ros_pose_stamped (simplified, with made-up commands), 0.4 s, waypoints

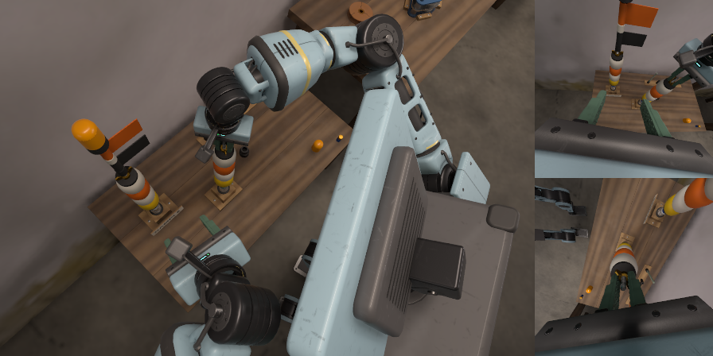R 533 -119 1016, -1 0 -100, 95 30 -1, 16. L 482 101 1127, 63 -31 -71, -44 -90 0, 60. Base. Camera 390 144 1698, 3 -33 -94, -89 -44 13
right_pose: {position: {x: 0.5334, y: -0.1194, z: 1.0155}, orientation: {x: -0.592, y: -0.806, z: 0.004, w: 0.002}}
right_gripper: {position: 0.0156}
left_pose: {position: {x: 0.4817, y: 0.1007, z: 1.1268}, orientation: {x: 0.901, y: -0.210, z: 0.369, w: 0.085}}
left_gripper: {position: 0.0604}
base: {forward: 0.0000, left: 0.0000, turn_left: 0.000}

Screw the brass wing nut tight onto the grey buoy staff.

right_pose: {position: {x: 0.5334, y: -0.1197, z: 1.0155}, orientation: {x: -0.459, y: -0.888, z: 0.004, w: 0.002}}
right_gripper: {position: 0.0496}
left_pose: {position: {x: 0.4820, y: 0.1007, z: 1.1267}, orientation: {x: 0.901, y: -0.210, z: 0.369, w: 0.085}}
base: {forward: -0.0001, left: 0.0001, turn_left: 0.000}
